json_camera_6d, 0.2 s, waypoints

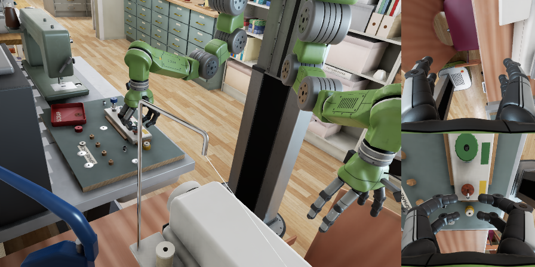R -217 -24 1039, -12 84 52, 79 -24 56, 33, tips 19 -24 131, 18 25 131, -18 24 131, -18 -24 130. L 313 173 643, -12 85 52, -92 11 -38, 126, tips 18 74 147, 18 -74 147, -18 -74 147, -18 74 147. Base. Camera 625, 12 -85 -52
{"right": {"position": [-0.217, -0.024, 1.039], "rotation": [-0.599, -0.481, 0.640, 0.792, -0.238, 0.562], "gripper": 0.033, "thumb": [0.019, -0.024, 0.131], "index": [0.018, 0.025, 0.131], "middle": [-0.018, 0.024, 0.131], "ring": [-0.018, -0.024, 0.130]}, "left": {"position": [0.313, 0.173, 0.643], "rotation": [0.376, 0.521, -0.766, -0.919, 0.106, -0.379], "gripper": 0.126, "thumb": [0.018, 0.074, 0.147], "index": [0.018, -0.074, 0.147], "middle": [-0.018, -0.074, 0.147], "ring": [-0.018, 0.074, 0.147]}, "base": [0.000, 0.000, 0.000]}

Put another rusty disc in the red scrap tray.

{"right": {"position": [-0.220, -0.010, 1.048], "rotation": [-0.596, -0.480, 0.644, 0.794, -0.236, 0.560], "gripper": 0.033, "thumb": [0.019, -0.024, 0.131], "index": [0.018, 0.025, 0.131], "middle": [-0.018, 0.024, 0.131], "ring": [-0.018, -0.024, 0.131]}, "left": {"position": [0.313, 0.172, 0.643], "rotation": [0.376, 0.521, -0.766, -0.919, 0.107, -0.379], "gripper": 0.126, "thumb": [0.018, 0.074, 0.147], "index": [0.018, -0.074, 0.147], "middle": [-0.018, -0.074, 0.147], "ring": [-0.018, 0.074, 0.147]}, "base": [0.000, 0.000, 0.000]}
